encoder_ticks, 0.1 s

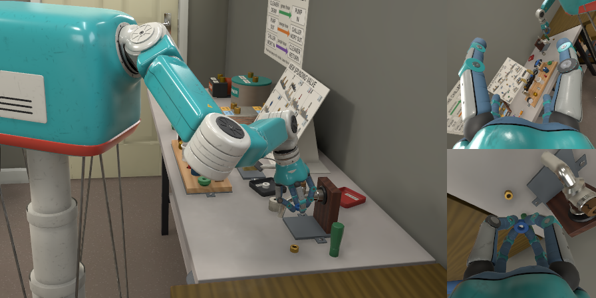R joints -54 46 34 126 -136 76 -122, 107 -619 1008, 12 -30 -95, 43 -85 32, 19, tips 0 -16 123, 16 0 122, 0 16 123, -17 0 123. L joints 35 34 0 92 -57 90 -147, 438 187 1301, -18 -98 -7, -98 18 -4, 126, tips 0 73 123, 73 0 123, 0 -73 123, -73 0 123. Torso joints 640. Base. Camera -998 -710 1561, 90 24 -36, 27 -96 5
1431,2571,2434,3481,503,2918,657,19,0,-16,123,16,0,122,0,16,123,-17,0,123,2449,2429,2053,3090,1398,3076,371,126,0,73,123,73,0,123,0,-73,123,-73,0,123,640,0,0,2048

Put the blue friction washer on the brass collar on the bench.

1460,2568,2385,3385,547,2883,600,4,0,-8,119,7,0,118,1,4,118,-5,0,117,2449,2429,2052,3089,1398,3076,371,126,0,73,123,73,0,123,0,-73,123,-73,0,123,640,0,0,2048
